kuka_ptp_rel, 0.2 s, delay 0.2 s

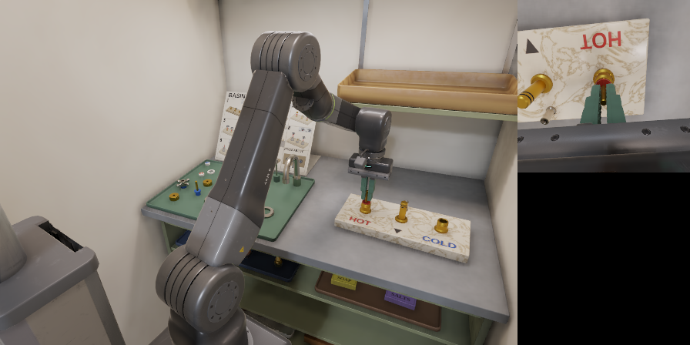R joints 4 45 71 -1 64 -9, 627 -110 84, 0 -1 -100, -8 100 -1, 7. Torso joints 438. Camera -201 -345 609, 70 53 -47, 58 -81 -6

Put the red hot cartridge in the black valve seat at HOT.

PTP_REL {A1 0.03, A2 -0.02, A3 0.10, A4 0.03, A5 -0.21, A6 -0.04}
GRIP(17.5)
